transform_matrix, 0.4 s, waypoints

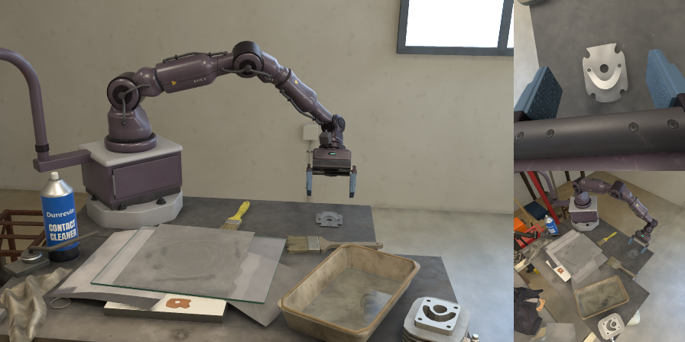R 347 360 79, 49 -49 -72, -71 -70 0, 94. Camera 1300 -621 616, -74 58 -34, 62 79 0
matrix: 0.506 -0.710 0.490 0.347 -0.512 -0.704 -0.492 0.360 0.694 -0.002 -0.720 0.079; gripper: 0.094

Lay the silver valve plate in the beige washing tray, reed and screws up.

matrix: 0.507 -0.709 0.490 0.348 -0.510 -0.705 -0.492 0.360 0.694 0.000 -0.720 0.074
